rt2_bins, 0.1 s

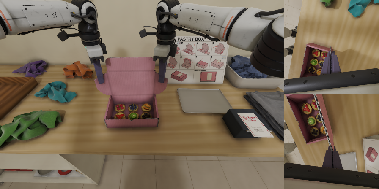R 597 -87 184, -1 -4 -100, 92 -38 0, 2. L 589 194 184, -1 4 -100, 90 45 0, 2. Base. Camera 152 1 505, 73 1 -69, 1 -100 0

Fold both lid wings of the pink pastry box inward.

0 125 128 128 128 128 100 255 126 123 128 128 128 155 255 128 128 128
